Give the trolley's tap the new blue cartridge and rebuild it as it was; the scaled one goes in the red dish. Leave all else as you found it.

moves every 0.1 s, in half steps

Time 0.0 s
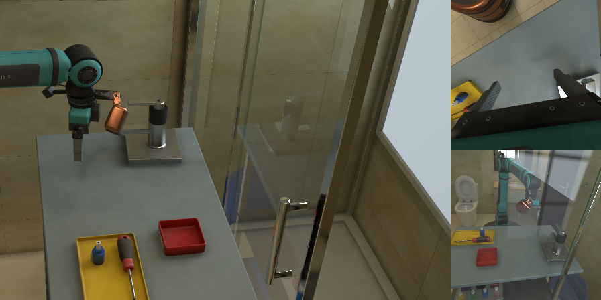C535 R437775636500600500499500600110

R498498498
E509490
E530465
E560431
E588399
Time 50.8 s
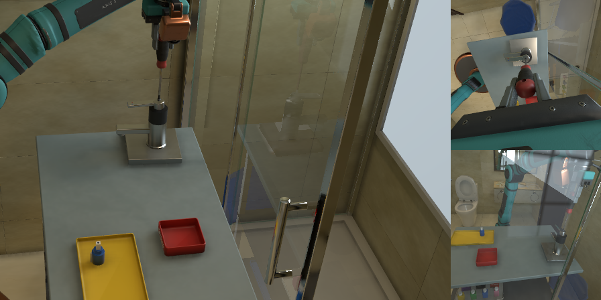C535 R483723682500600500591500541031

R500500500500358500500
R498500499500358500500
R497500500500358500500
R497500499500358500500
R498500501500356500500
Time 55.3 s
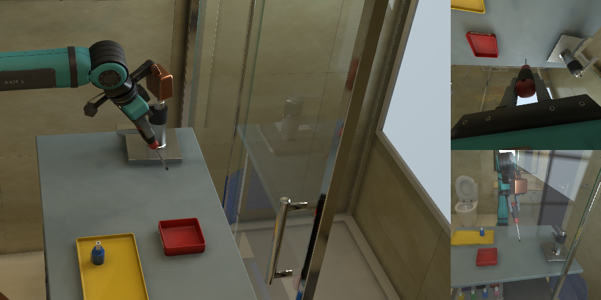C535 R478747615541588524450499587031

R498542383504614477500
R495540385500612477500
R492538389496608477500
R491536390493606478500
R488536389489608479500
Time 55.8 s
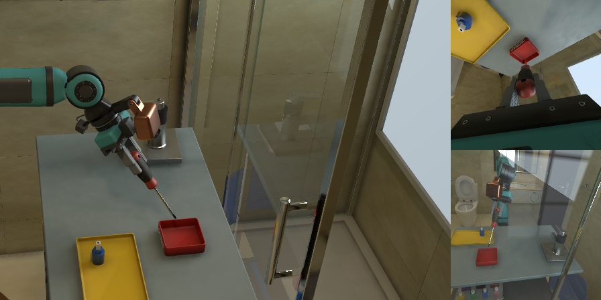C535 R477756592558580484528499596031

R483538384486612481500
R481538381484614483500
R478540382480616485500
R479540396479602489500
R482546421480582493500
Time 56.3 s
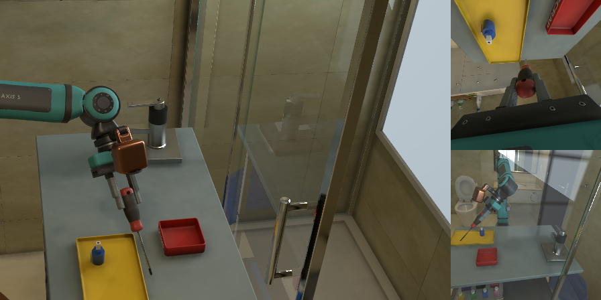C535 R474766568534570438588499548031

R486550449486554497500
R492554473492530499500
R495544490
R497526497
hold
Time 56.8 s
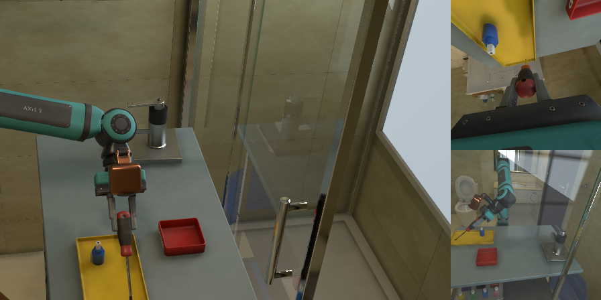C535 R472776561519566427597500525031

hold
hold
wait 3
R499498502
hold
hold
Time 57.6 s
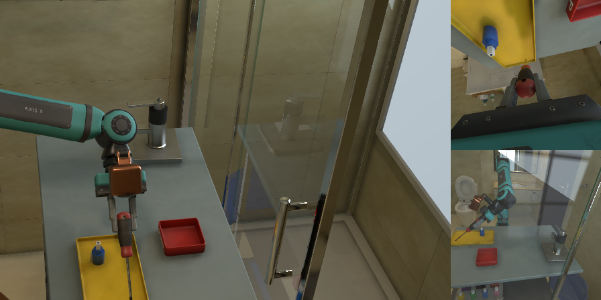C535 R472776561519566427597500525031

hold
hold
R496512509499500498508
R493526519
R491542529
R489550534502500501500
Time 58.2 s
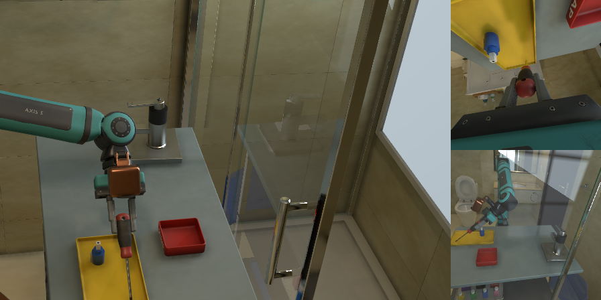C535 R472780564519565426597500525032

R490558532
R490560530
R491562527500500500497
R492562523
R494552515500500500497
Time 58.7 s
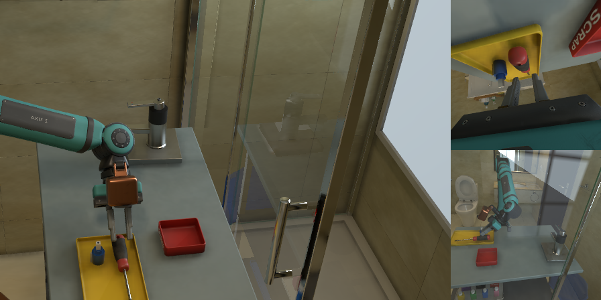C535 R470792570519565427597500525026

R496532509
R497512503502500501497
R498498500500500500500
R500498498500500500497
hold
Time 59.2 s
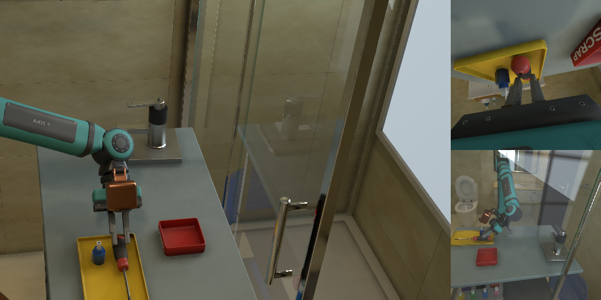C535 R470796571519565427597500525018

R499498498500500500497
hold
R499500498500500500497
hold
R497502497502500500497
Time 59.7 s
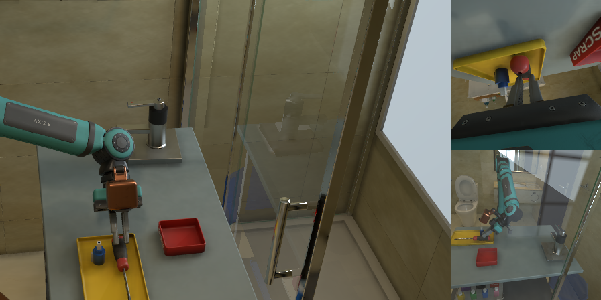C535 R470796571519565426597500525013

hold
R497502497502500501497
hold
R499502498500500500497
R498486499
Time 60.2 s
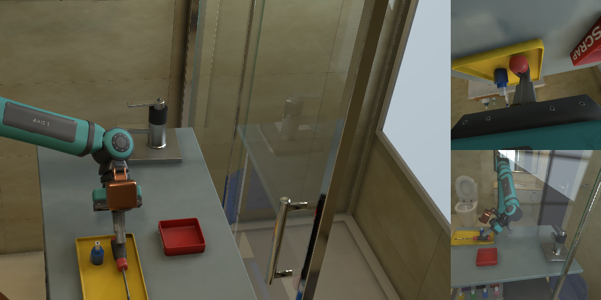C535 R470795571519565427597500525000

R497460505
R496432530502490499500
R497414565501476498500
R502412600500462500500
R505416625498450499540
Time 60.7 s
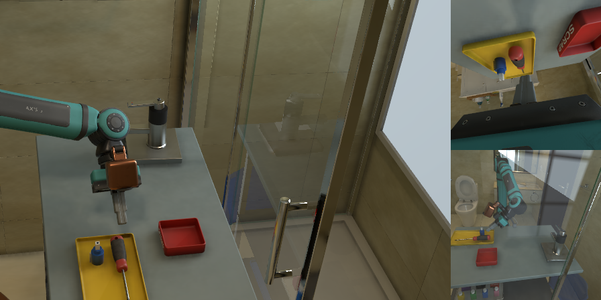C535 R470783580527565429594500535000

R506424637500444500540
R507428644499440497540
R506434648501438498519
R505438653499436497500
R505448656500436500500
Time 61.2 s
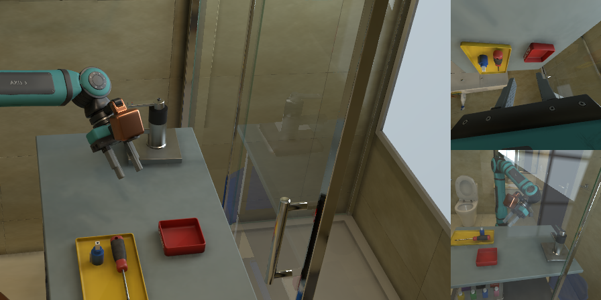C535 R471769609553564445572500570042

R504456660499436499500
R503464663500434497500
R504470667500432497500
R501474668502432499500
R501482669502432499500
